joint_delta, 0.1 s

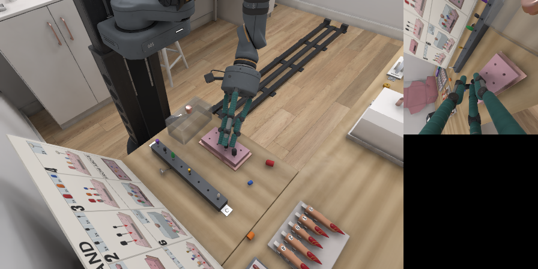R joints -33 28 48 132 -125 60 15, 563 -98 61, 33 -71 -62, -91 -7 -41, 22. Torso joints 713. Base. Camera 805 -410 577, -46 42 -78, 71 70 -4

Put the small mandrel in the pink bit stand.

R498503441533536483471500 B500500500
